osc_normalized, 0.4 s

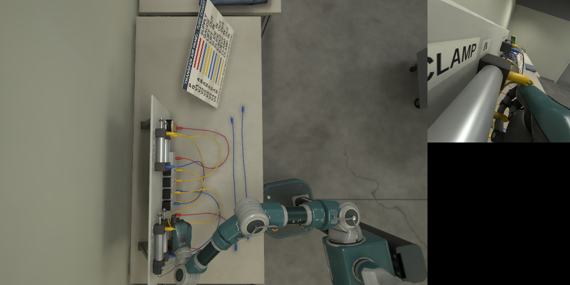R 682 -224 224, 31 -32 -90, -26 -93 25, 0, tips 16 36 105, 19 57 107, 7 45 63, -10 43 57, -21 38 54. Camera 467 -436 1320, -1 -7 -100, -98 18 0

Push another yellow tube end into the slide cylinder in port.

[-0.024, 0.005, -0.004, 0.000, 0.000, -0.001, 1.00, 0.000, 0.000, 0.000, 0.000, 0.000, 0.000, 0.000, 0.000, 0.000, 0.000, 0.000, 0.000, 0.000, 0.000, 0.000]
